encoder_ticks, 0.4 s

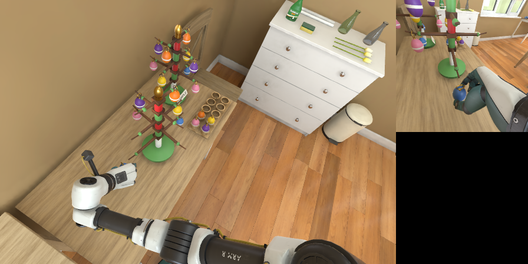R joints 32 3 47 -41 -95 156, 488 -406 103, 29 -41 -87, -81 -58 0, 22, tips 15 20 124, 15 69 126, 6 44 69, -10 41 61, -22 40 55. Torso joints 448. Base. Camera 259 -151 904, 0 -54 -84, -95 -25 16
2409,2080,2579,1582,967,3817,22,15,20,124,15,69,126,6,44,69,-10,41,61,-22,40,55,448,0,0,2048

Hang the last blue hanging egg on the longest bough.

2381,2106,2619,1600,972,3793,7,16,25,124,16,64,124,6,44,69,-10,41,61,-21,40,54,448,0,0,2048
